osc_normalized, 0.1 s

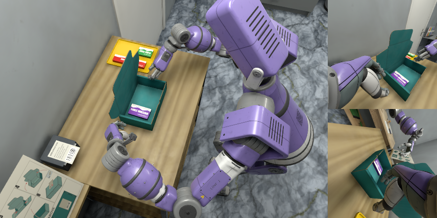R 507 -135 968, 57 1 -82, -1 100 1, 65, tips 15 7 125, 24 87 125, 7 87 126, -10 40 66. L 505 215 1021, -24 -52 -82, -91 42 0, 34, tips 15 -22 125, 24 -71 126, 6 -71 125, -10 -40 66. Base. Camera 225 572 1994, 15 -45 -88, -96 -29 -2

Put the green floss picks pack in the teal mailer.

[0.049, -0.147, -0.008, -0.001, 0.010, 0.001, -0.36, 0.000, 0.000, 0.000, 0.000, 0.000, 0.000, 0.000, 0.000, 0.000, 0.000, 0.000, 0.000, 0.000, 0.000, 0.000, 0.000, 0.000, 0.000, 0.30, 0.000, 0.000, 0.000, 0.000, 0.000, 0.000, 0.000, 0.000, 0.000, 0.000, 0.000, 0.000, 0.000, 0.000, 0.000]
